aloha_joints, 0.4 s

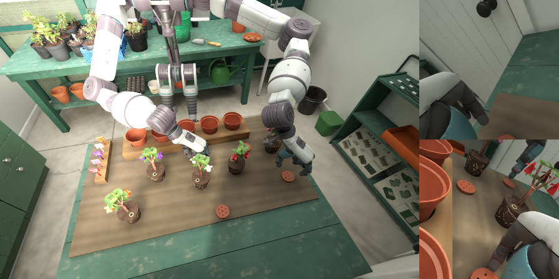R joints 58 13 -60 85 58 -66 -18, 651 181 29, 0 0 -100, 29 96 0, 29, tips 21 23 153, 22 89 154, 9 55 82. L joints 74 61 -77 85 41 -80 94, 734 567 73, -1 1 -100, -45 -89 -1, 45, tips 21 -13 153, 22 -103 154, 9 -54 92. Torso joints 558. Base. Camera 1141 252 733, -64 -2 -76, -1 100 -1
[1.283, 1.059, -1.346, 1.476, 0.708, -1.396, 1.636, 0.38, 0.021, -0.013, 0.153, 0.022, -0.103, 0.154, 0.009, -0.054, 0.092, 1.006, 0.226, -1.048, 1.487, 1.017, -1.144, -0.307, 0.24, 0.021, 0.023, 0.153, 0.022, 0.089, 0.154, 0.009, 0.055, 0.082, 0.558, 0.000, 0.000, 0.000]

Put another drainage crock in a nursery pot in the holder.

[1.283, 1.060, -1.346, 1.478, 0.708, -1.396, 1.637, 0.38, 0.021, -0.013, 0.153, 0.022, -0.103, 0.154, 0.009, -0.054, 0.093, 1.030, 0.231, -1.035, 1.541, 0.995, -1.193, -0.227, 0.11, 0.022, 0.034, 0.152, 0.023, 0.082, 0.153, 0.009, 0.056, 0.079, 0.558, 0.000, 0.000, 0.000]
